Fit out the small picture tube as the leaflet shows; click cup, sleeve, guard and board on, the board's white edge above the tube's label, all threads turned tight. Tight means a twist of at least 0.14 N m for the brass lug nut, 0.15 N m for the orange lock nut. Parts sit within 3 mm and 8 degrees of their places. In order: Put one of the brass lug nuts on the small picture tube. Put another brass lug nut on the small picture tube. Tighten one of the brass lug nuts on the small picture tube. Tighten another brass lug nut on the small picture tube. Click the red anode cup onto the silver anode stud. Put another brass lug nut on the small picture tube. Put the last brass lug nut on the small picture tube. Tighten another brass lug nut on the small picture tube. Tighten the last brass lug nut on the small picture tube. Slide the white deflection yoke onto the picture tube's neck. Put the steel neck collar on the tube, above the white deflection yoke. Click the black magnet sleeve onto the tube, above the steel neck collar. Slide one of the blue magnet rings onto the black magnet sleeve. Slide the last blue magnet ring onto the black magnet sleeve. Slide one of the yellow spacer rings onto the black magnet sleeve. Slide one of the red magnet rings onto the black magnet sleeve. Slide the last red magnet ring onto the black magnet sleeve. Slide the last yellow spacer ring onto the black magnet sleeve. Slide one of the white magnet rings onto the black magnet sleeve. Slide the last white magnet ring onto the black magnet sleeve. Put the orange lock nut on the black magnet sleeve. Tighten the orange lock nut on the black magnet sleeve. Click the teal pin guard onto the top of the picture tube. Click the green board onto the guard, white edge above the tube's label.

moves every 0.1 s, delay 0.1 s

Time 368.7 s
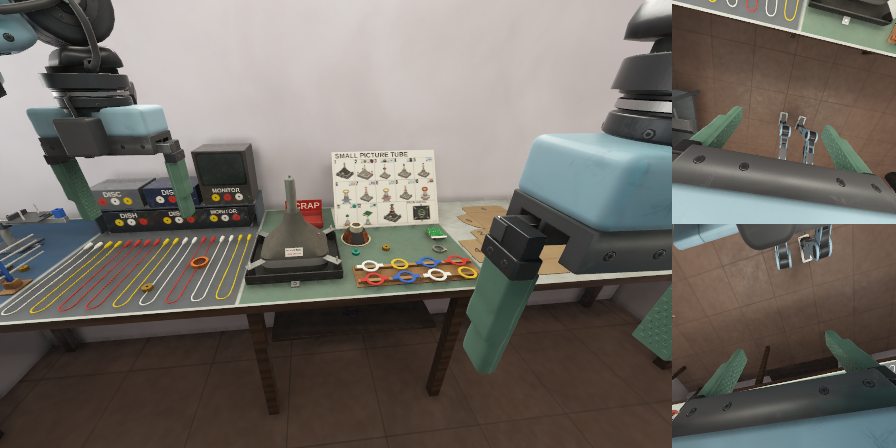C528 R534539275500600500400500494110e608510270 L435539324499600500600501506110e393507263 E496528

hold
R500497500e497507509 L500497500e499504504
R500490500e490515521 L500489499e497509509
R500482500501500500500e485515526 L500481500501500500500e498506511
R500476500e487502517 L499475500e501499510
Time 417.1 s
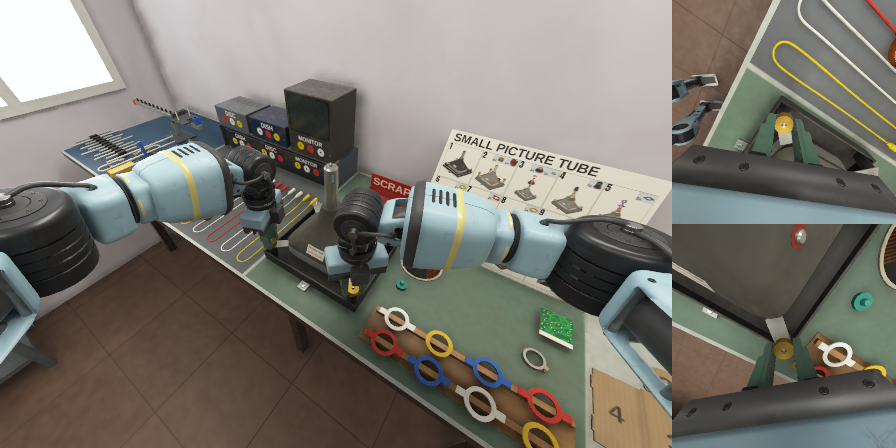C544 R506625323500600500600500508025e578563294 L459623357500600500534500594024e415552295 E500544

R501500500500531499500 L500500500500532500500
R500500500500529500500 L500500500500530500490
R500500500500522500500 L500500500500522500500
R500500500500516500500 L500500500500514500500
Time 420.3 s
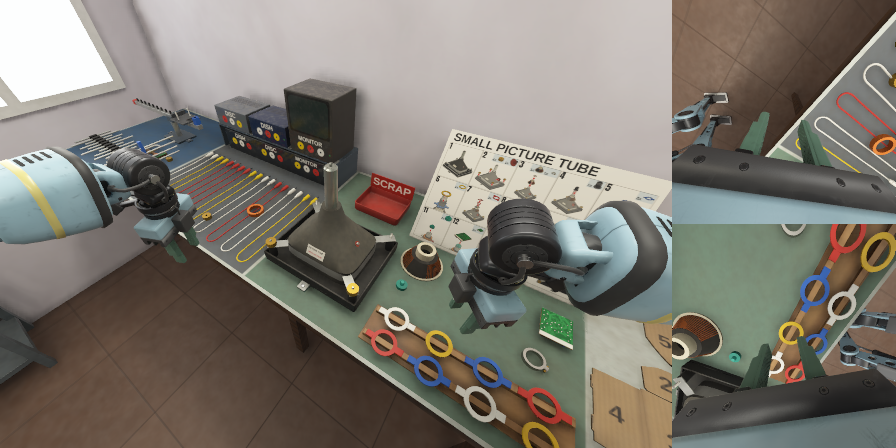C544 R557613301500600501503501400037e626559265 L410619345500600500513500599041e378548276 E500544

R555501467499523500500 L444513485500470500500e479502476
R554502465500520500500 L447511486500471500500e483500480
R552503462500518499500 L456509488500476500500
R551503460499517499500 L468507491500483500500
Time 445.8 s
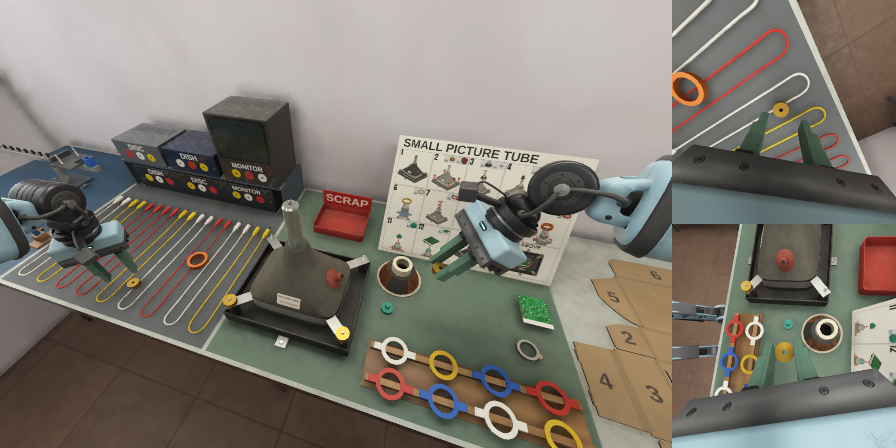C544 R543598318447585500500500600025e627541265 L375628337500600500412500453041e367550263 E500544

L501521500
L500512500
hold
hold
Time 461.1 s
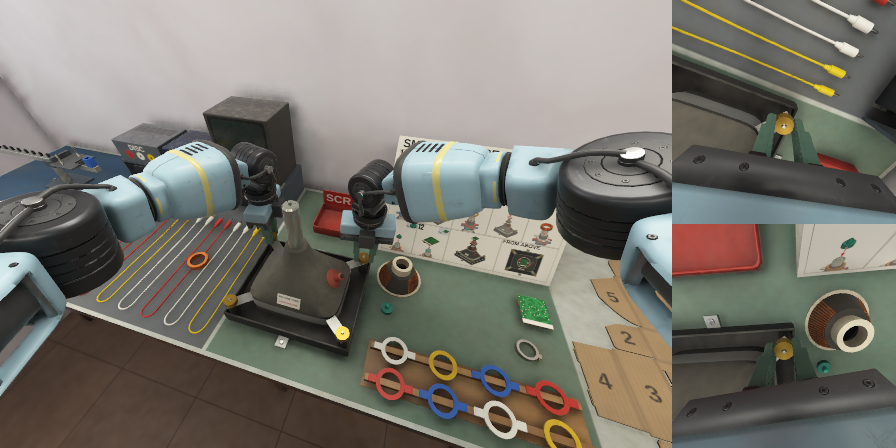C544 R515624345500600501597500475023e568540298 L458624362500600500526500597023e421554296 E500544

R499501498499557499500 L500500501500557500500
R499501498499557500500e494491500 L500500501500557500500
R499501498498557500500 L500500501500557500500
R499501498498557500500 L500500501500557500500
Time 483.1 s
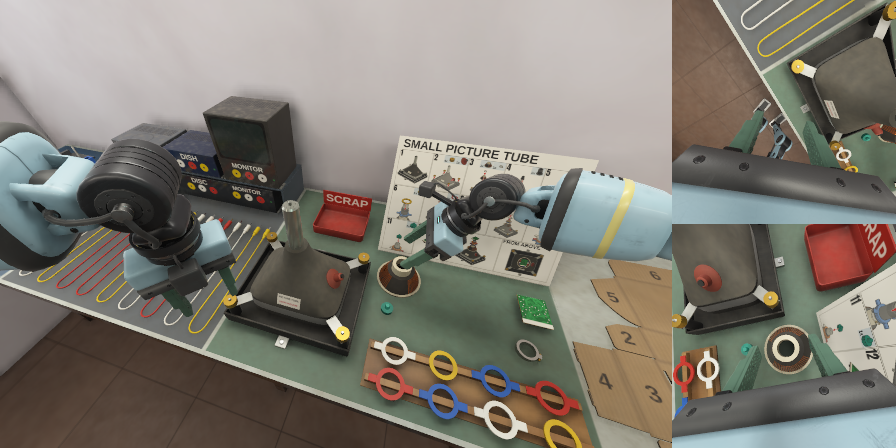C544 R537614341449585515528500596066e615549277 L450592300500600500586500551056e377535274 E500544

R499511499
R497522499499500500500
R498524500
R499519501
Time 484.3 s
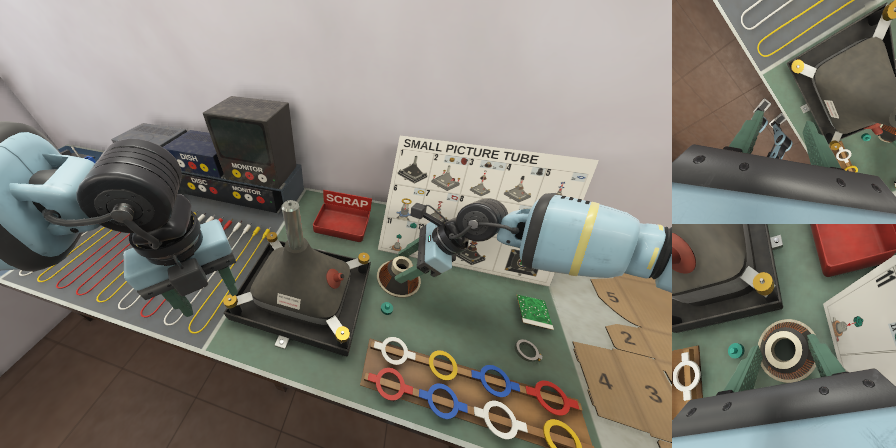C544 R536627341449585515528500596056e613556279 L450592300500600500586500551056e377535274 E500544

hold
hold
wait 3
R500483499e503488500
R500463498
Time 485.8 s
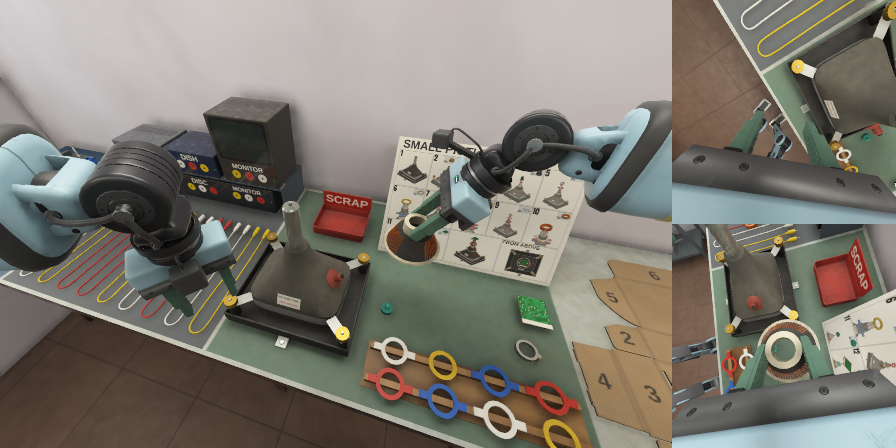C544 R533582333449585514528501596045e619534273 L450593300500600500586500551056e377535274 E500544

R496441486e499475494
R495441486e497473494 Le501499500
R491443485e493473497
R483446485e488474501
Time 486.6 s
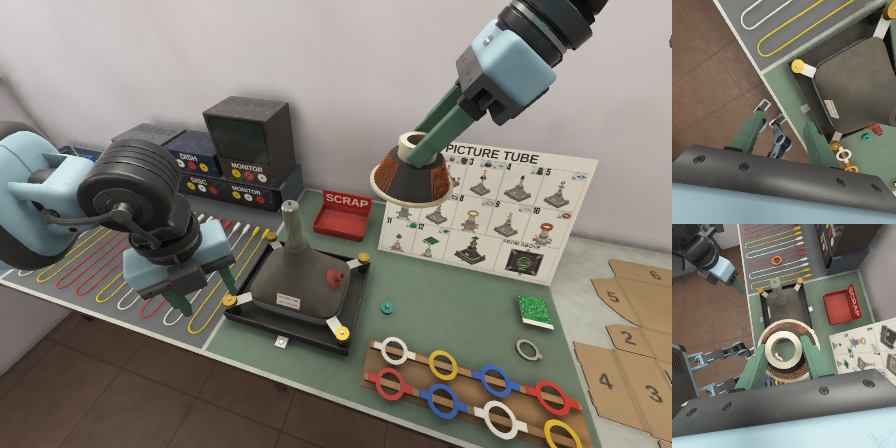C544 R518538320449585514527500596045e610512273 L450592300500600500586500551056e377534273 E500544

R444511507e459493522
R448518518e455500524
R453522527e455506523
R458524530500500501500
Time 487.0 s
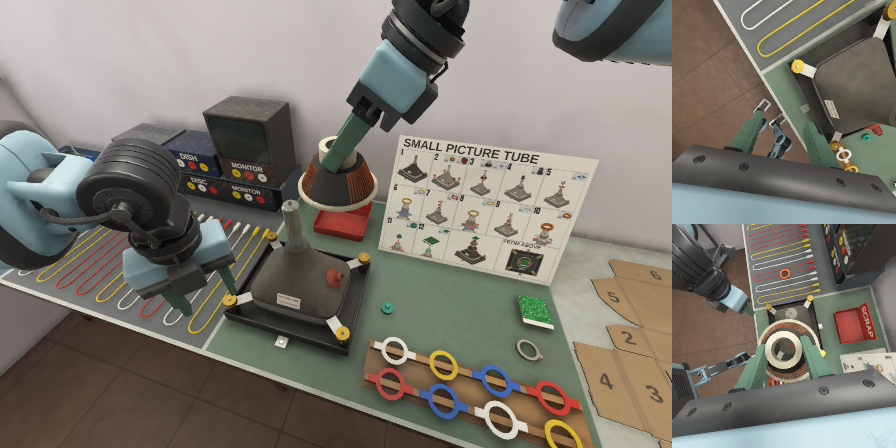C544 R494542322450585514527500596045e592509283 L450592300500600500586500551056e377534274 E500544

R467522521
R477519511
R488510504
R497503501
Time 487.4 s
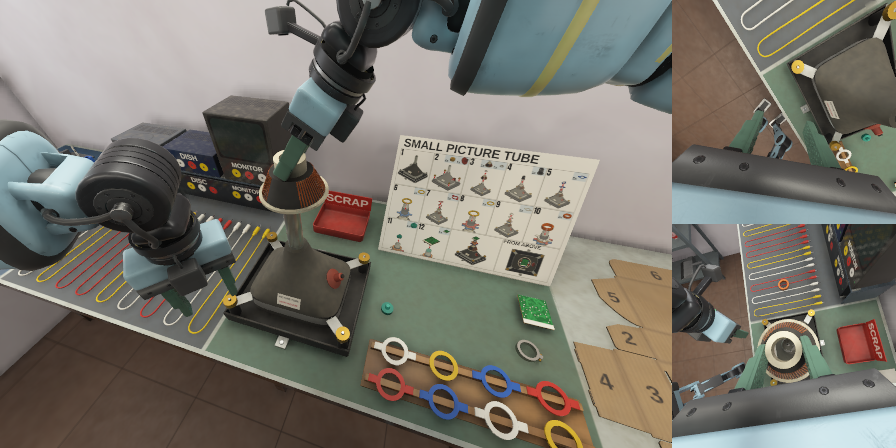C544 R479552331449585514527500596045e577513290 L450592300500600500586500551056e377534273 E500544

hold
hold
hold
R500500500
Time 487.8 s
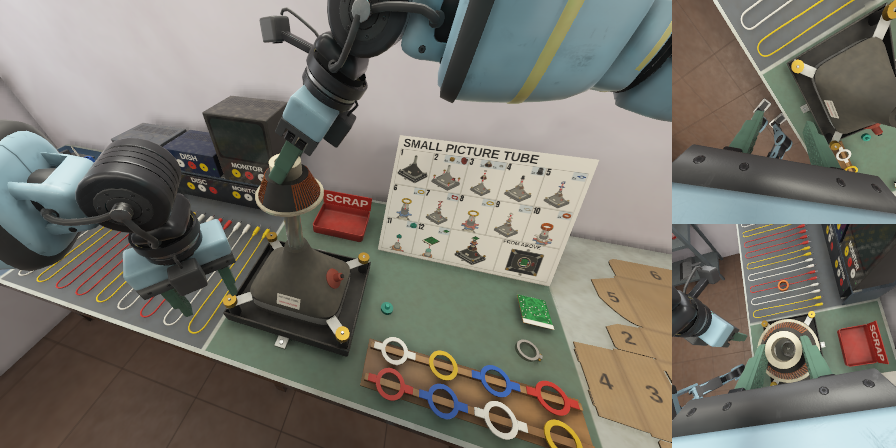C544 R478553331449585514527500596045e576514290 L450592300500600500586500551056e377534273 E500544

hold
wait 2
R499508500
R498517500
R498521500
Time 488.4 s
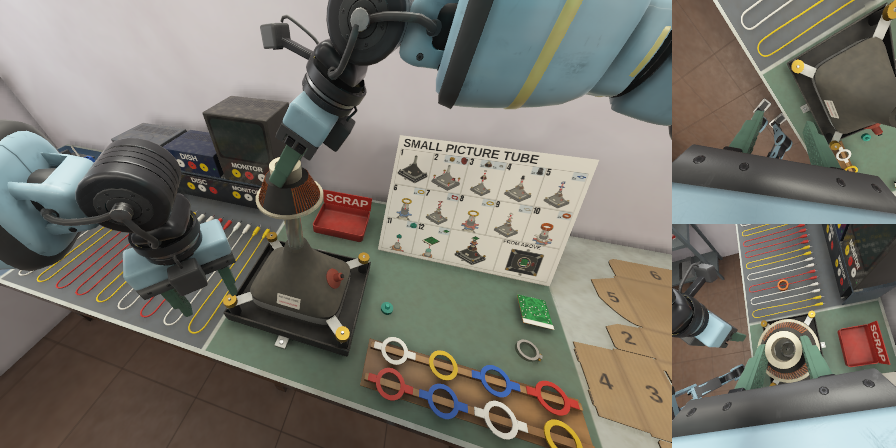C544 R478556331449585514527500596045e576514291 L450592300500600500586500551056e377534274 E500544

R499519500
R500525500500501500500
R501532500
R500535499e501514504
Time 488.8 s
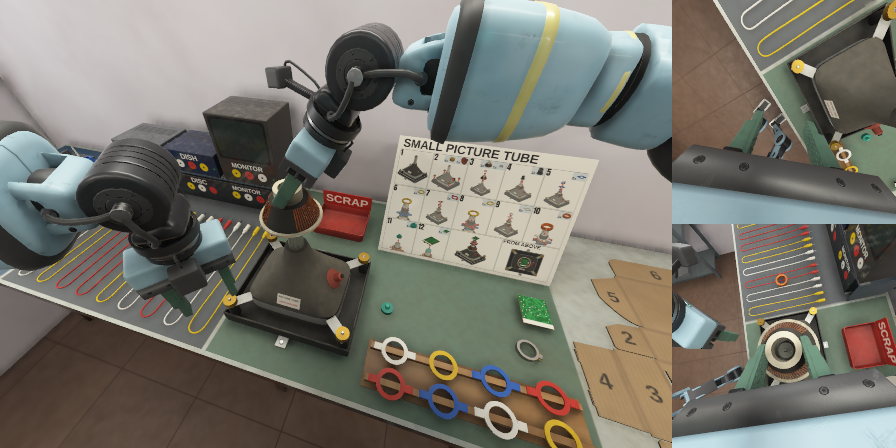C544 R477566331449585515528500596045e576519292 L450592300500600500586500551056e377534273 E500544

R500535500e500514504
R500536499e500515504
R500535500e499513504
R501532500
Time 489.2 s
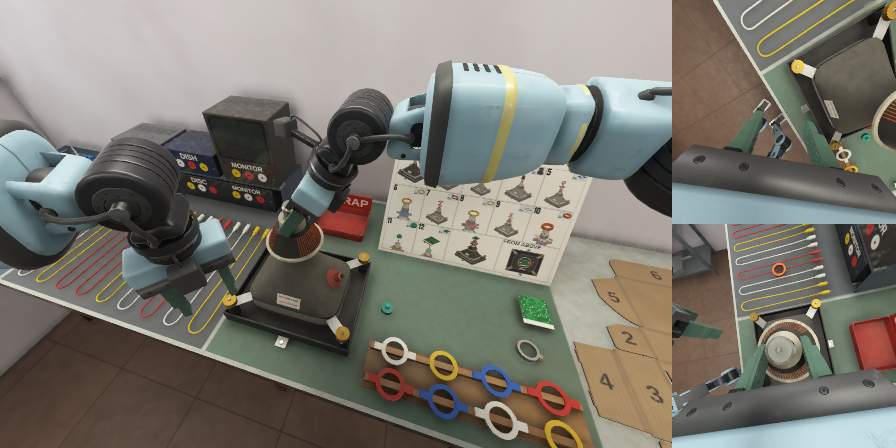C544 R477582331449585515528500596045e577525294 L450592299500600500586500551056e377534273 E500544

R500525500
R500517499
R500511499
R500504500
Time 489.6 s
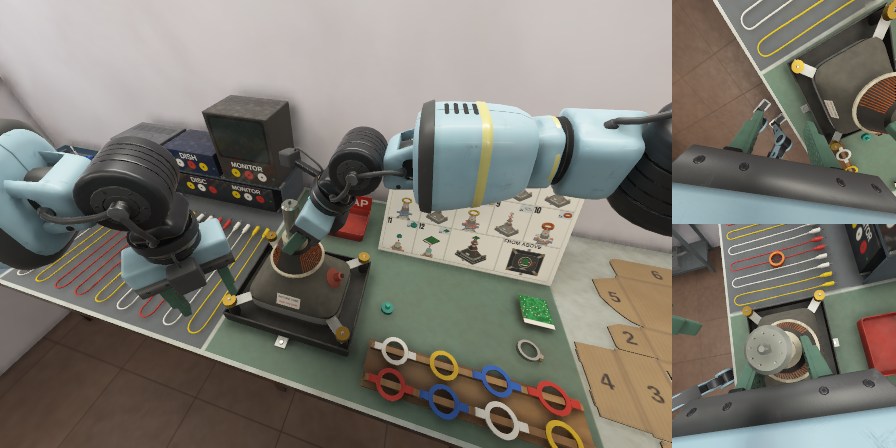C544 R477592331449585515527500596045e576530295 L450592299500600500586500551056e377534273 E500544

hold
hold
R500501500500500500521
R501500500
hold
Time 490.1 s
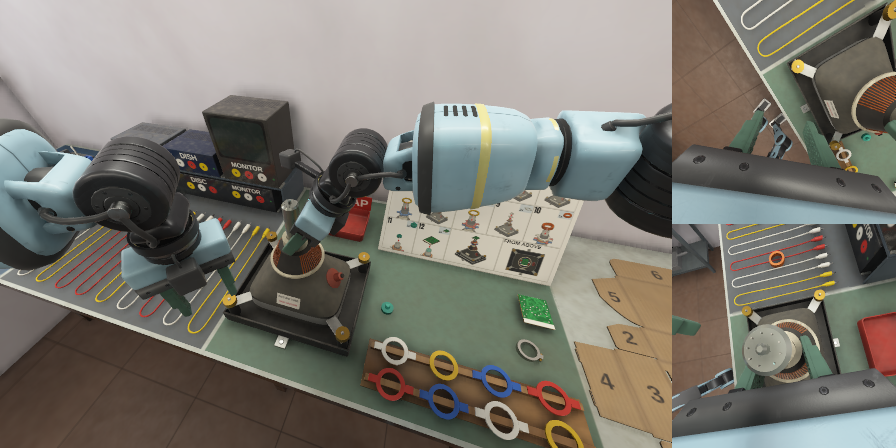C544 R477592331449585514527500596050e576530295 L450592299500600500586500551056e377534273 E500544

hold
hold
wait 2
R507485498
R517470496499501499486
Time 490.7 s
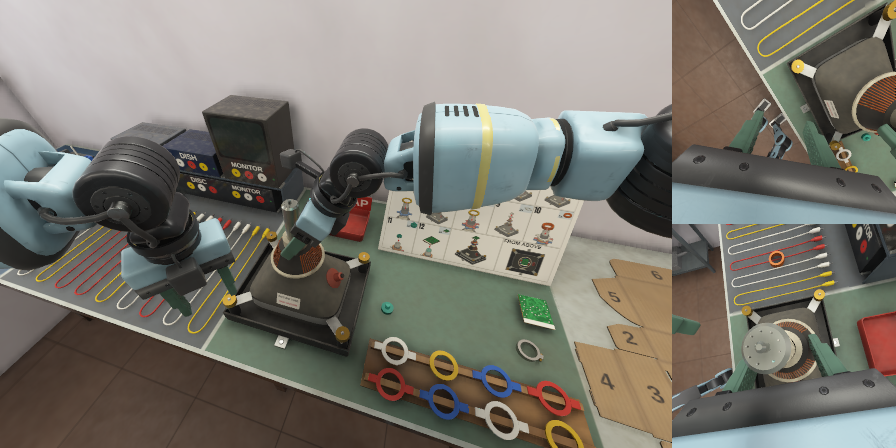C544 R478592331449585515527500596066e576530295 L450592299500600500586500551056e377534273 E500544

R529469496496506498500
R538478498492511497500
R548494503490514495500
R557509507489517494500e529496488
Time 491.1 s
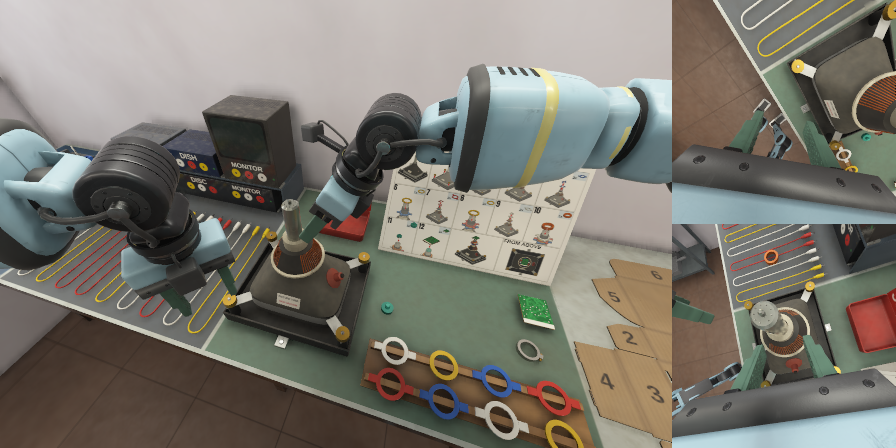C544 R489581330452587514536505593052e586524291 L450592299500600500586500551056e377534273 E500544

R561516507488518493500e531498486
R562516508489519493500e529500486
R562516508490519493500e527502486
R562516508491519493500e525503486
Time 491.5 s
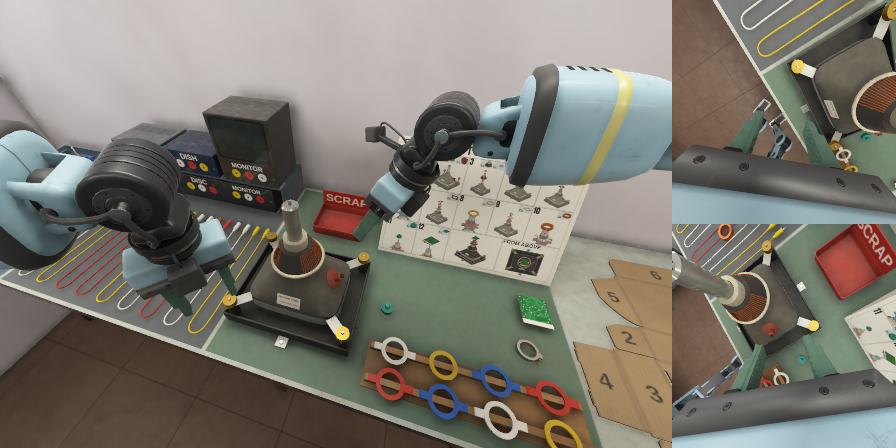C544 R515586333464593510560515578052e599524286 L450592300500600500586500551056e377534273 E500544

R561516508492520493500e524503485
R561515508492520493500e521503486
R561515508492520492500e517503488
R561515508493520492500e515504489
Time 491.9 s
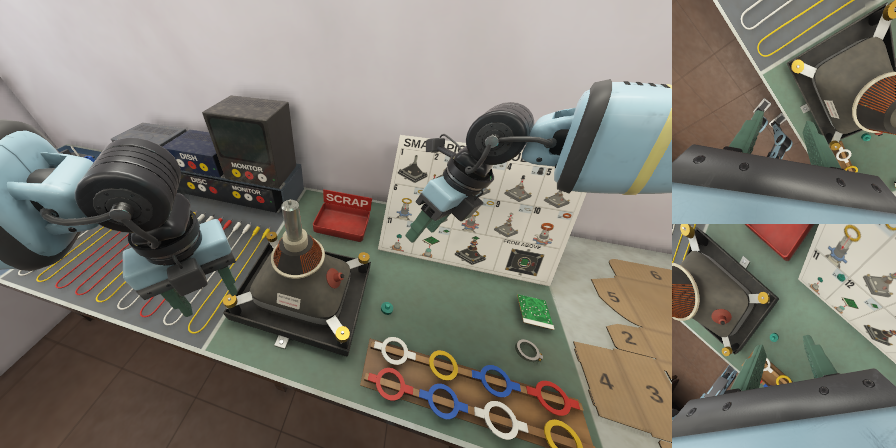C544 R542593336476597507582517554052e610525279 L450592300500600500586500551056e377534273 E500544

R562516508494520492500e514503489
R561514508495520492500
R559514508496519492500
R556515507496518492500
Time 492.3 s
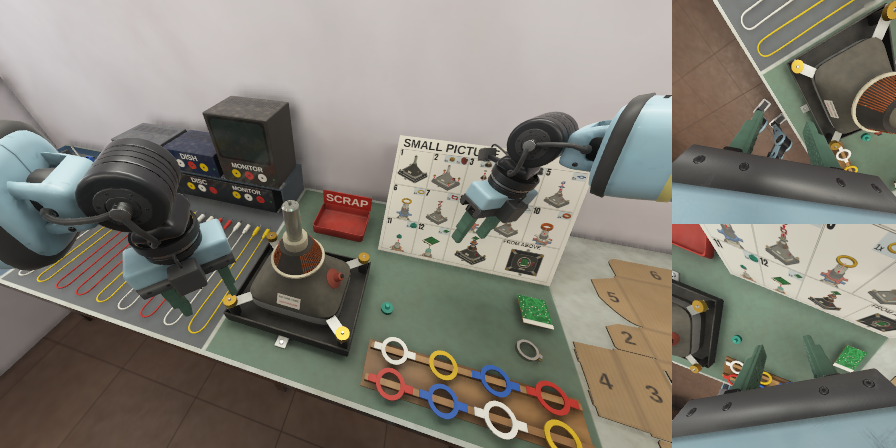C544 R569600340488599503596511525052e616527275 L450592300500600500586500551056e377534273 E500544

R547512507497516493500
R536509505498512494500
R520504503499507496500
R506501500
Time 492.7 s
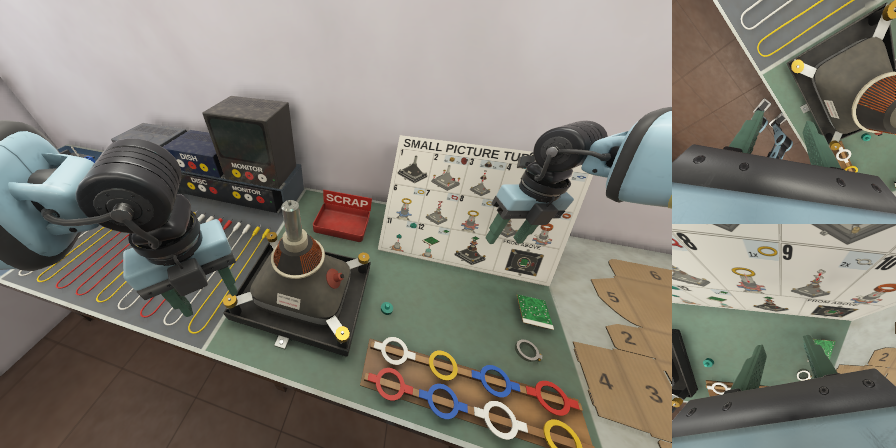C544 R590605343499600500600501501052e618530273 L450592300500600500586500551056e377534273 E500544

R500500500
hold
hold
B500498499
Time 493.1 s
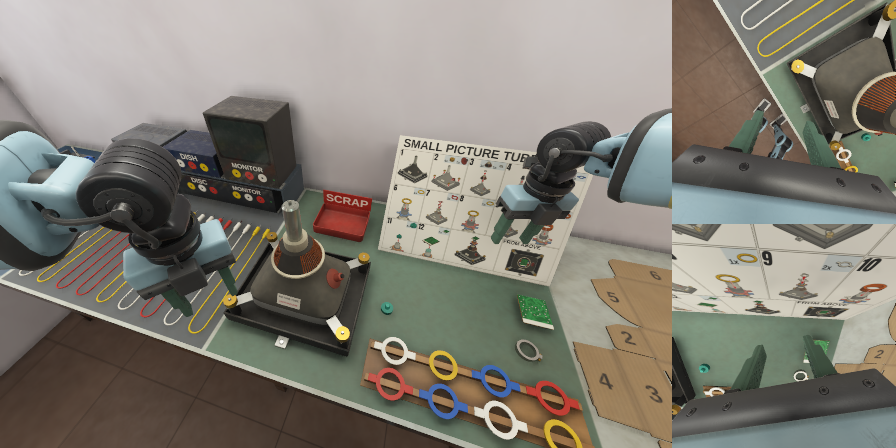C544 R592605343500600499600500499052e618530273 L450592300500600500586500551056e377534273 E500544

B500494497
B500490495
B500486492
B500482490
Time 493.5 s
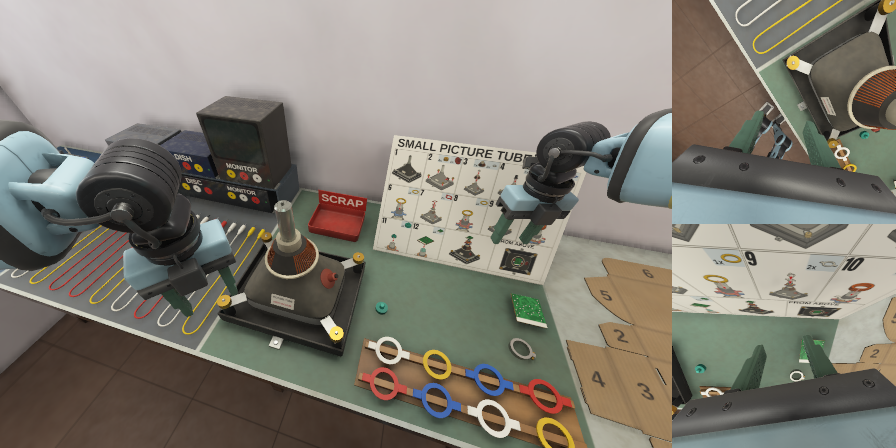C544 R592605343500600499600500499052e618530273 L450592300500600500586500551056e376534273 E500544

B500479488
B500475487
B500472485
B500470484
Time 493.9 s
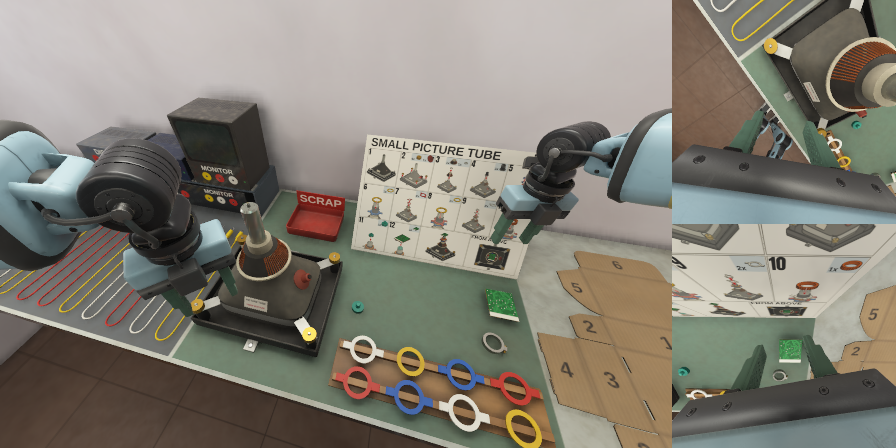C544 R592605343500600499600500499052e617530274 L450592300500600500586500551056e375534273 E500544

B500468482
B500466481
B500464481
B500463480
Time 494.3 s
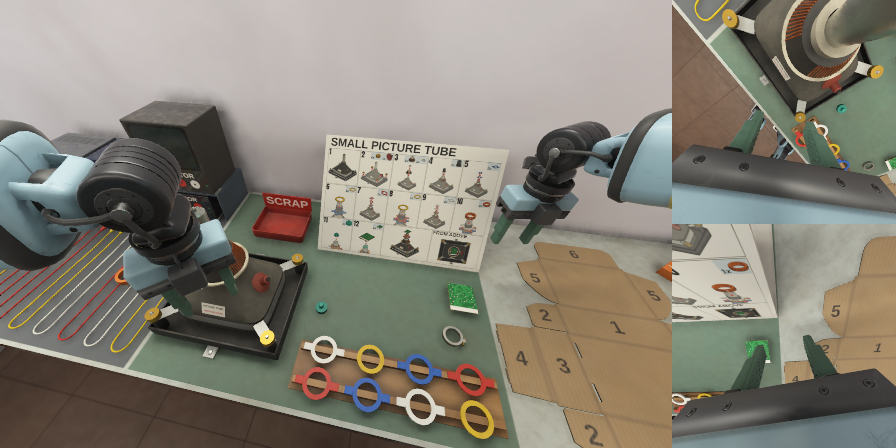C544 R592605343500600499600500499052e616530274 L450592300500600500586500551056e374534273 E500544

B500462479
B500462479
B500463480
B500463480
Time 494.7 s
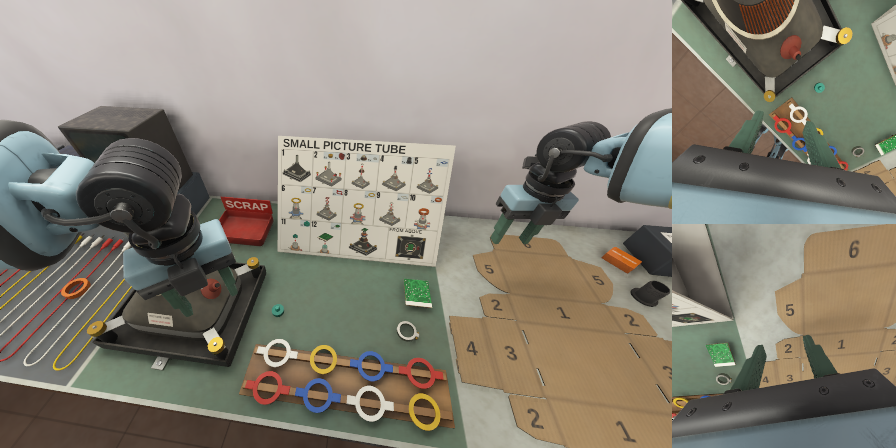C544 R592605343500600499600500499052e616530274 L450592300500600500586500551056e374534272 E500544

B499464480
B499466481
B500468483
B500470484
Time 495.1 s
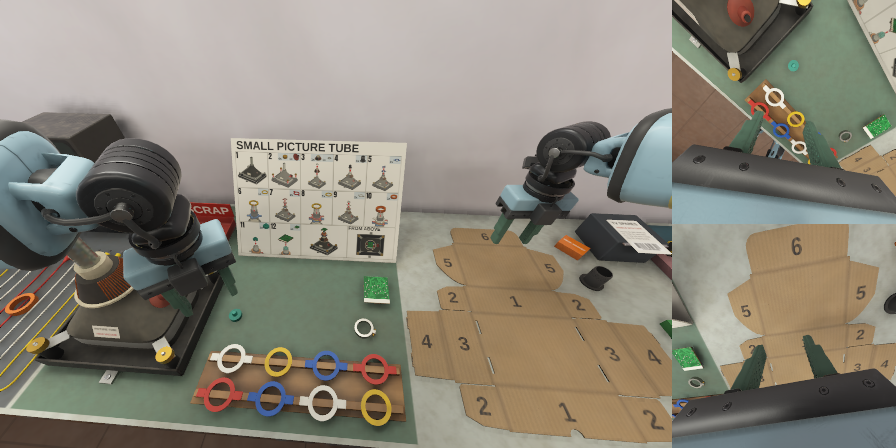C544 R592605343500600499600500499052e616530274 L450592300500600500586500551056e374534273 E500544

B500473485
B500476487
B500480489
B500483491
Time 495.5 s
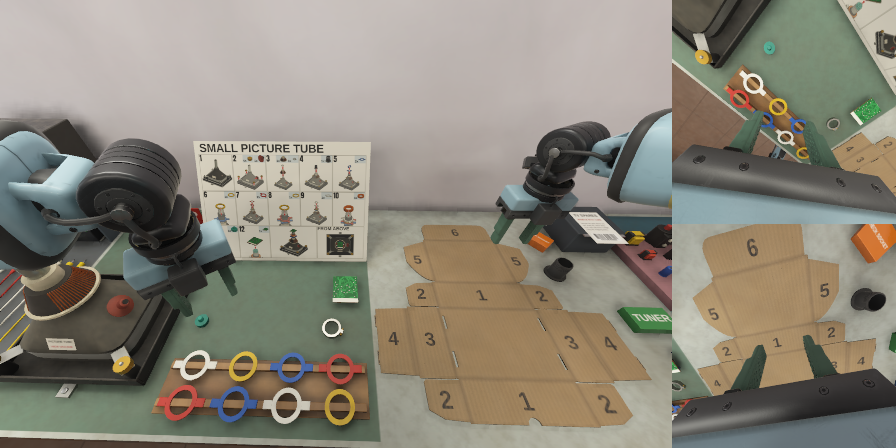C544 R592605343500600499600500499052e617530274 L450592300500600500586500551056e375534273 E500544

B501487492
B501491495
B500495497
hold
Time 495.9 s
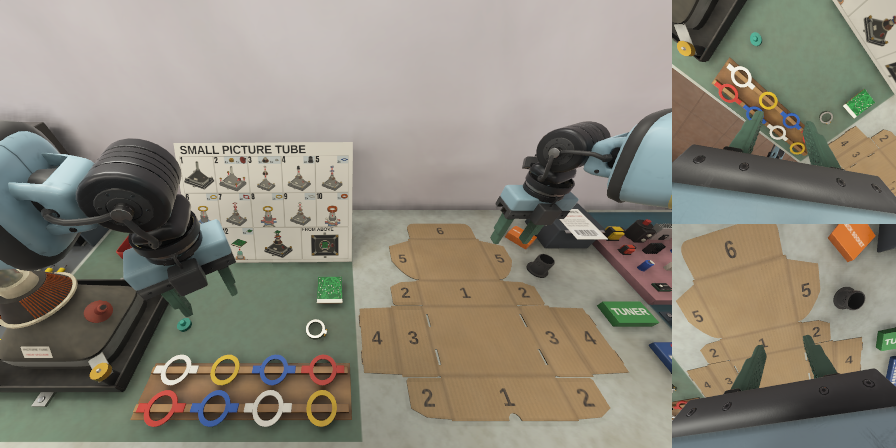C544 R592605343500600499600500499052e618530273 L450592300500600500586500551056e376534273 E500544

hold
hold
hold
hold
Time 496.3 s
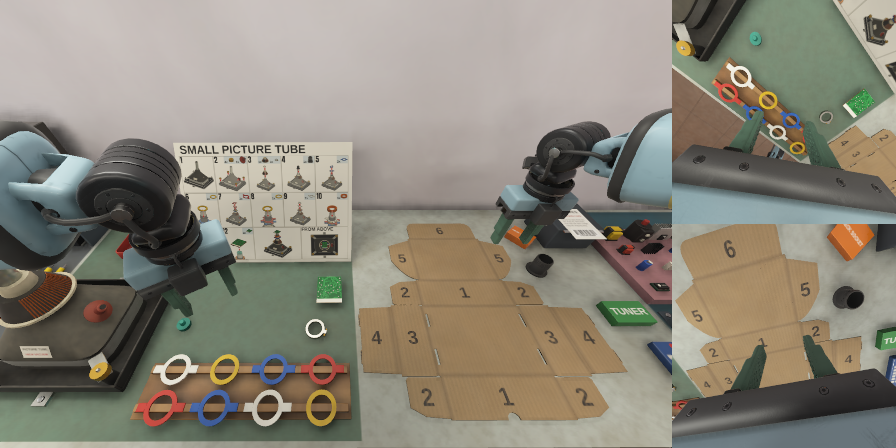C544 R592605343500600499600500499052e618530273 L450592300500600500586500551056e377534273 E500544

hold
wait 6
L499500500
hold
hold
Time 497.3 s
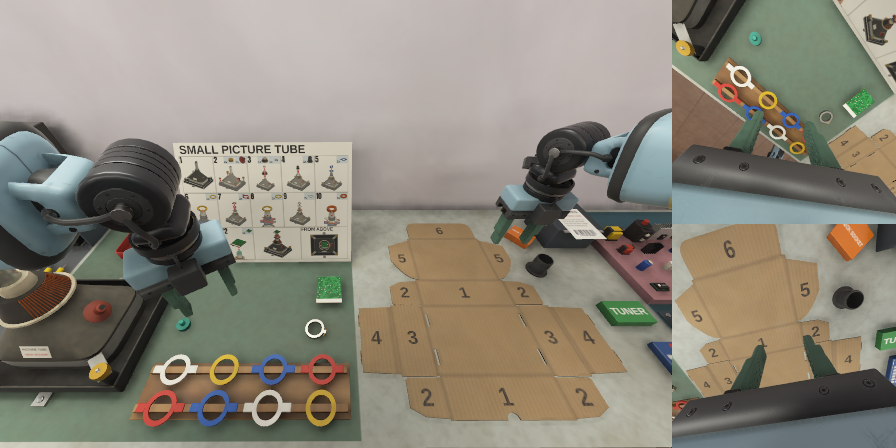C544 R592605343500600499600500499052e618530273 L450592300500600500586500551056e376534273 E500544

hold
R515507502500503500500 L512511503
R531514504500507500500 L525523507
R544520505500509500500 L535532509
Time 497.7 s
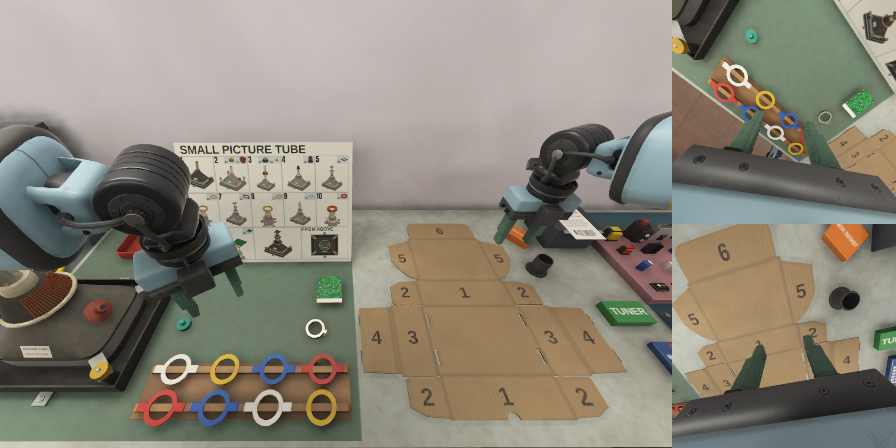C544 R597607343500600499600500496052e619531273 L454596301500600500586500551056e378535275 E500544

R548522506500510500500 L539535510
R549522505501510500500 L540537509
R546520505501510500500 L540536509e540517523
R538517504500508500500 L539536509
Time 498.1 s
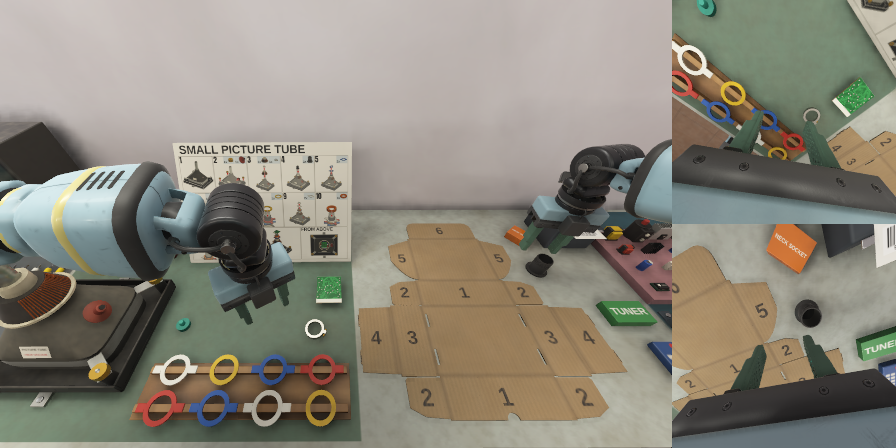C544 R617616345500600500598500481052e621537272 L470611304500600499586500551056e393543286 E500544

R527513504500506500500 L537534509
R514507502 L530528507
L522520506
R500499500 L511511503
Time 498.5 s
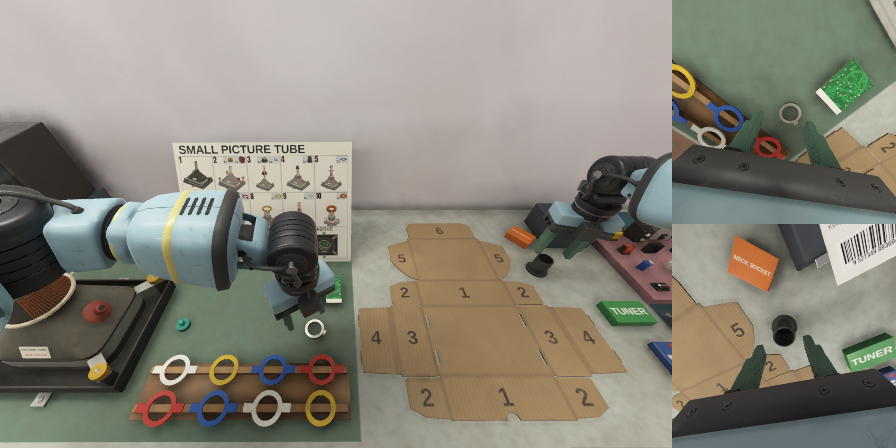C544 R627621347499600500597501474052e620543273 L485624307500600500586500551056e409551293 E500544

hold
L500500500
hold
hold
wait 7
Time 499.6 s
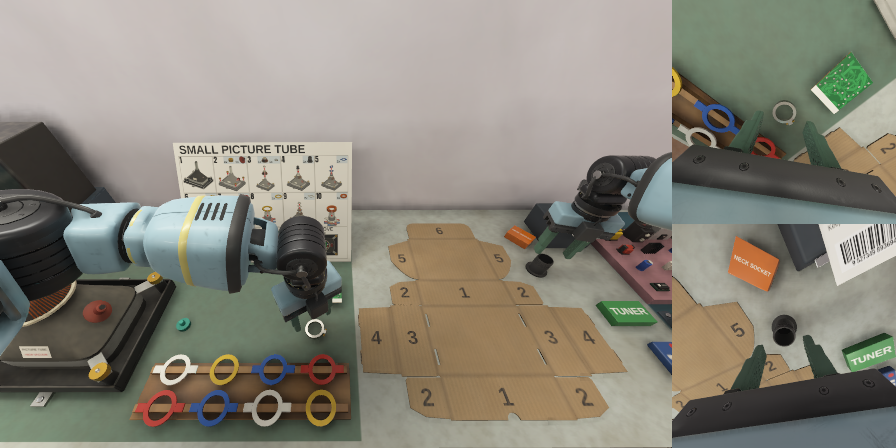C544 R627621347500600500597500474052e620543273 L487626308500600500586500551056e412553294 E500544

L501513500
L502525499
R499500501 L502527498
L501521499
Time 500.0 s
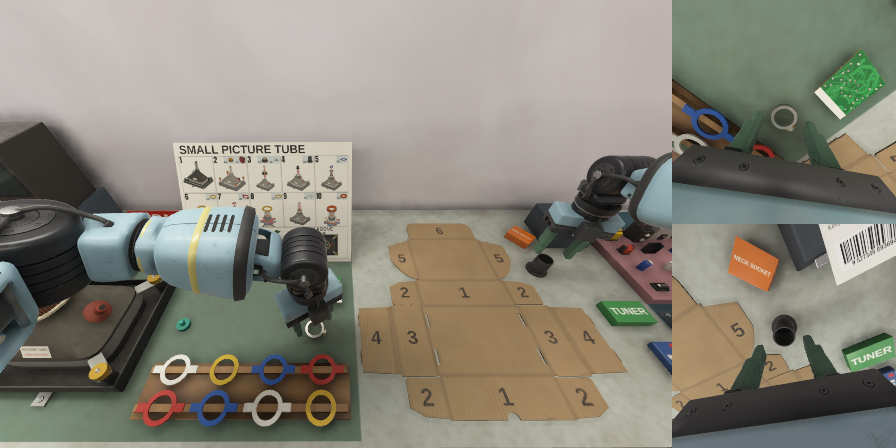C544 R627621347500600500597500474052e620543273 L487633308500600500586500551056e413556294 E500544

R500500500 L500512500
hold
hold
L500500500500500500471
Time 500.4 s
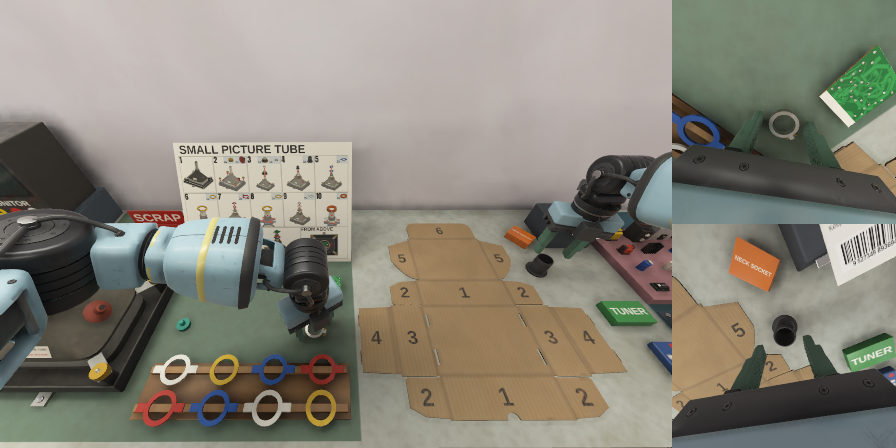C544 R627621347500600500597500474052e620543273 L487637308500600500586500551056e414559294 E500544

hold
hold
hold
hold
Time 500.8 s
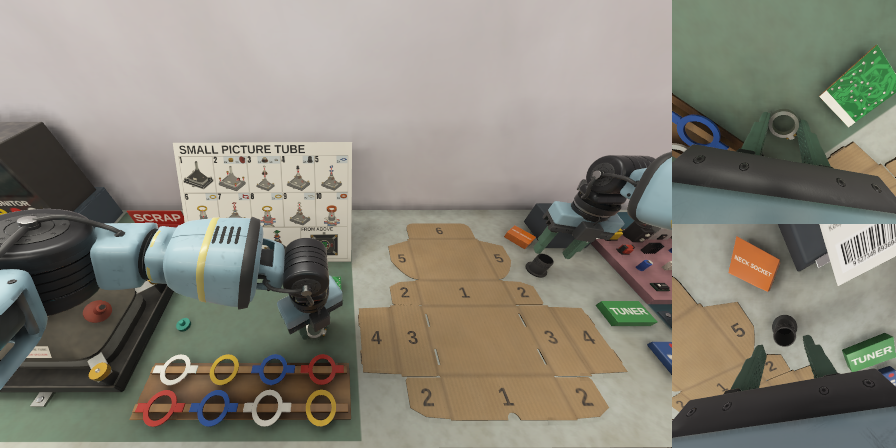C544 R627621347500600500597500474052e620543273 L487637308500600500586500551038e414559294 E500544

hold
L500481500500497500500
L501462502500494500500
L501449507500491500500e498470503
L502444512500488500500
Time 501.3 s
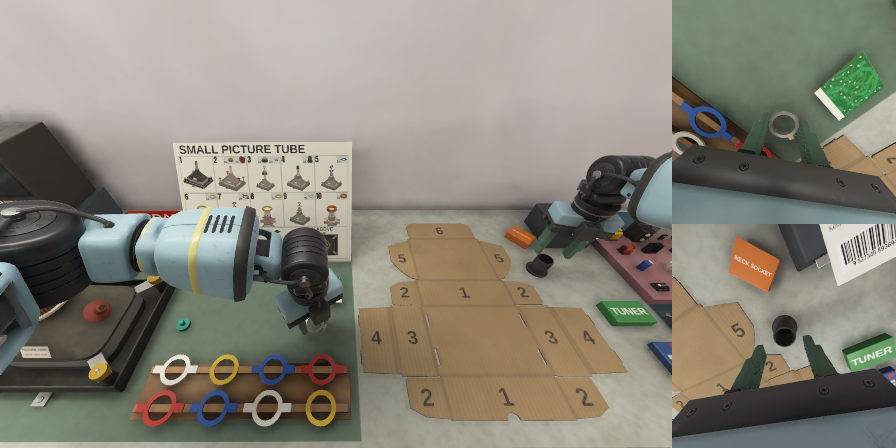C544 R627621347500600500597500474052e620543273 L488629308500600500584500554038e413555294 E500544

L502441515500486500500
L502441516499485501500
L502441516500485500500
L503441516500485500500
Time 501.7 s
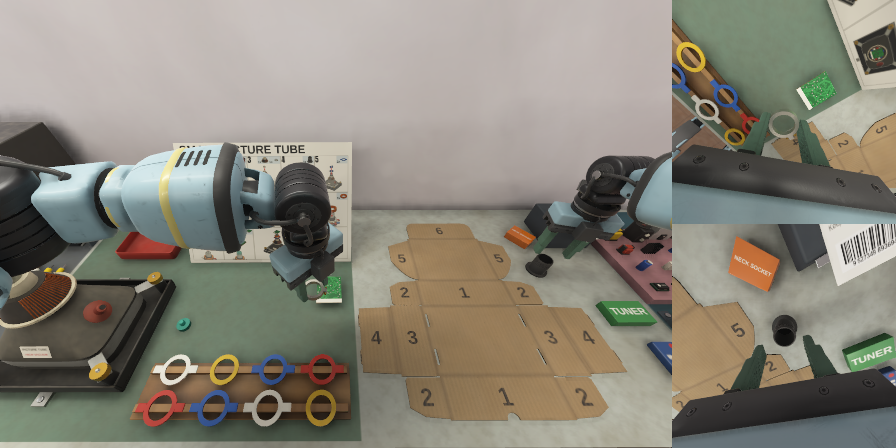C544 R627621347500600500597500474052e620543273 L488604314500600500571500570038e413542295 E500544

L502442516500486500500e510468499
L503442516500486500500e509467497
L502443516500486500500
L502445515500486500500
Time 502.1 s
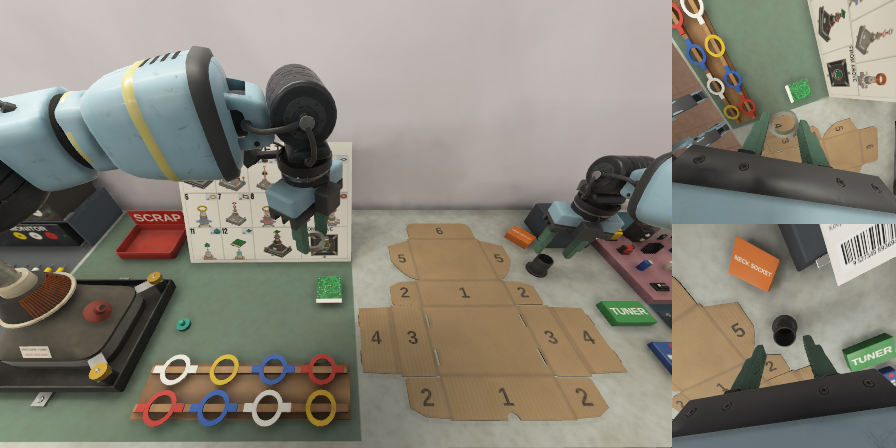C544 R627621347500600500597500474052e620543273 L489578321500600500554500584038e416528294 E500544

L502455513500489500500
L501467509500492500500
L500482505
L500494502500498500500
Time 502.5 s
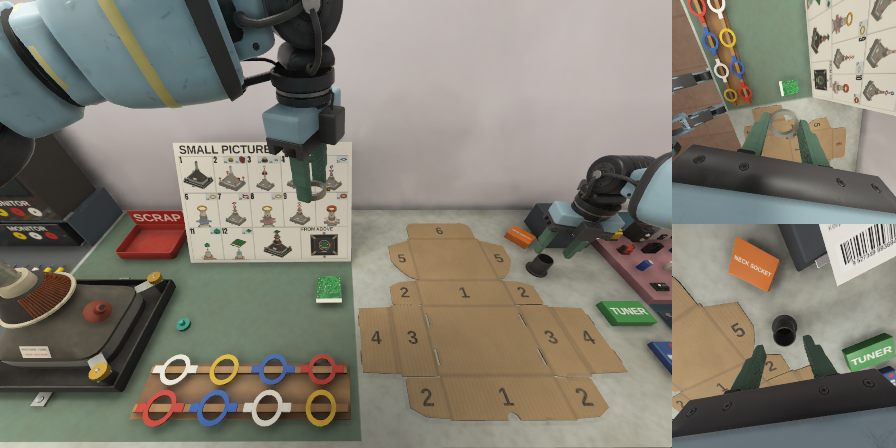C544 R627621347500600500597500474052e620543273 L490558326500600500539500592038e422518293 E500544

hold
L500501500
hold
hold
R501511501
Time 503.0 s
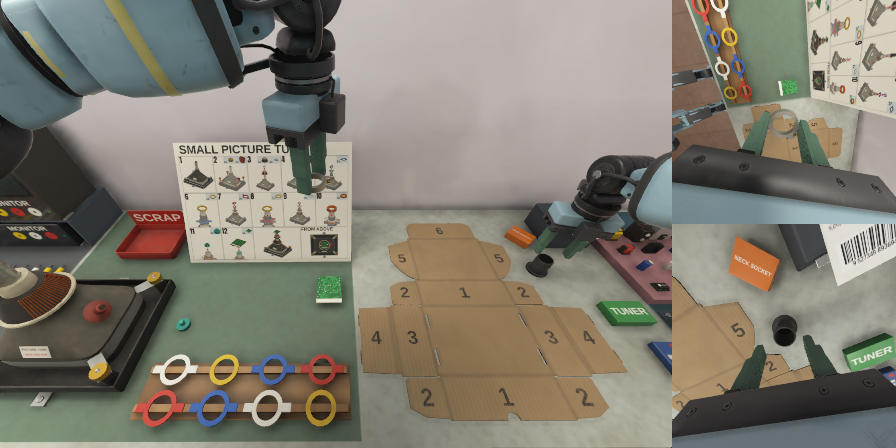C544 R627621347500600500597500474052e620543273 L490556327500600500537500593038e422518292 E500544

R502522502500501499500
R501525501
R500521501
R500519500
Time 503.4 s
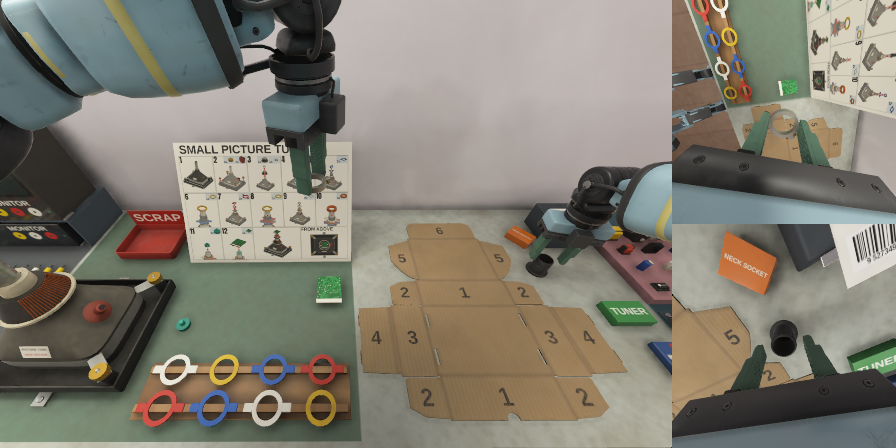C544 R627628347501600500596499473052e618547275 L490557327500600500537500593038e422518292 E500544

R500518499
R500511500
hold
R500500500
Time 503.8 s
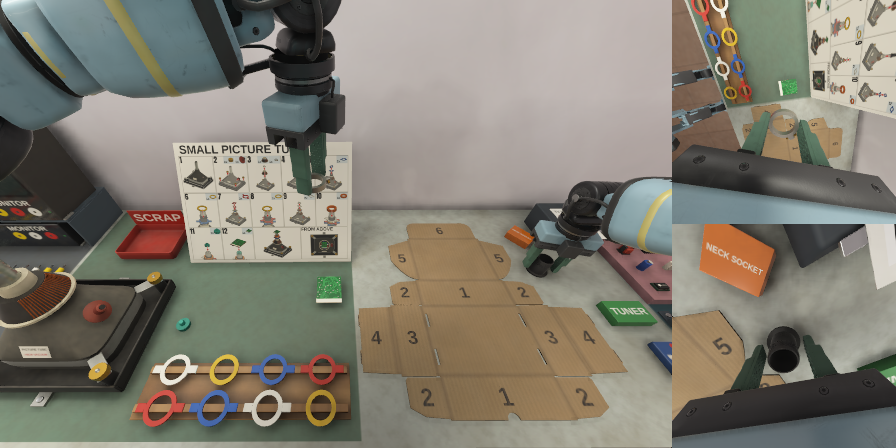C544 R627635347501600500596499473052e616551276 L490557327500600500537500593038e422518292 E500544

R500500500500500500470
hold
hold
hold
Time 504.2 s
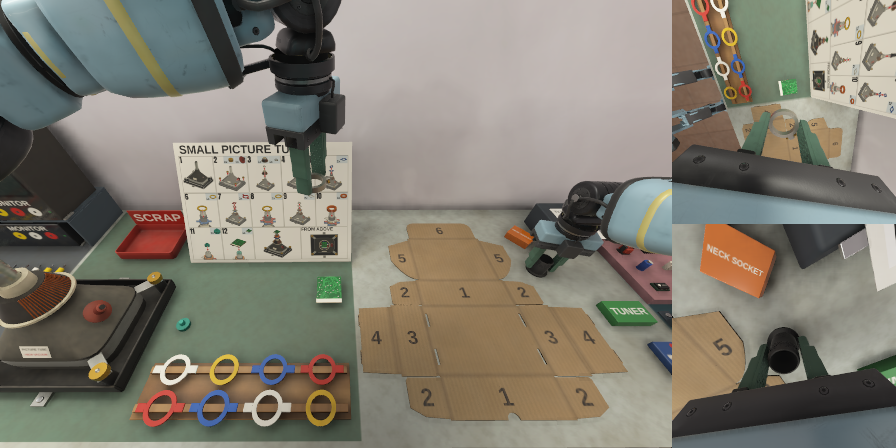C544 R627635347501600500596499473035e616551276 L490557327500600500537500593038e422518292 E500544

hold
hold
R499483499500495500500e505487497
R495467499500489500500e509476492
R478463496501480501500e512471489
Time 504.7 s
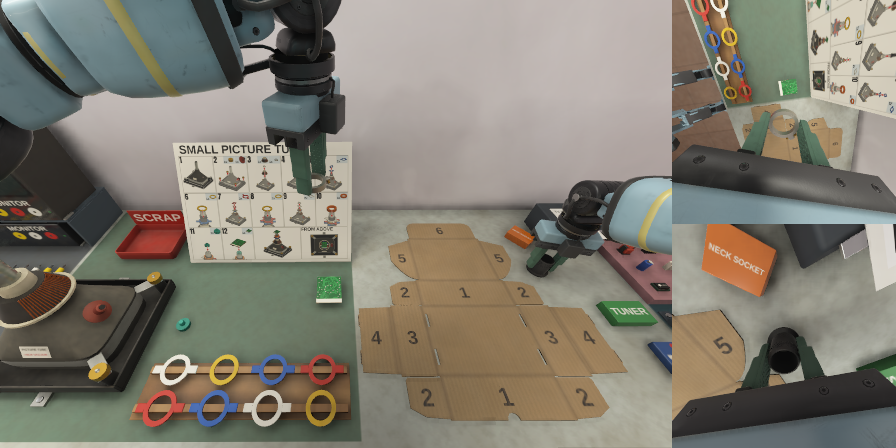C544 R627632347501600500597499476035e617549276 L490557327500600500537500593038e422518292 E500544

R459470491500472501500e511476489
R450473489500469500500e508480491
R448474490500469500500e503480494
R448475490500469500500
